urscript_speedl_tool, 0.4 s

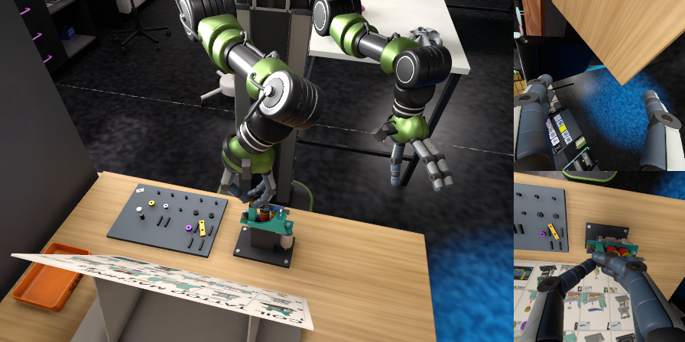R -6 511 421, 5 100 0, 100 -5 -3, 0, tips 0 -13 143, 12 -2 144, -12 9 147. L 343 525 479, 20 72 -66, -21 69 69, 126, tips 0 75 145, 12 -74 147, -12 -74 147. Base. Camera 1533, 1 72 69, 100 -1 0

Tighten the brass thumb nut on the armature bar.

speedl(in_tool([-0.005, 0.000, -0.001, 0.00, 0.08, -1.61]), a=5) # right
rq_move(252) # right
set_thumb([0.000, 0.009, 0.000]) # right
set_index([0.000, 0.005, 0.000]) # right
set_middle([0.000, 0.003, 0.001]) # right
speedl(in_tool([0.000, 0.000, 0.000, 0.00, 0.00, 0.00]), a=5) # left
rq_move(0) # left
set_thumb([0.000, 0.000, 0.000]) # left
set_index([0.000, 0.000, 0.000]) # left
set_middle([0.000, 0.000, 0.000]) # left
set_base([0.000, 0.000, 0.000])
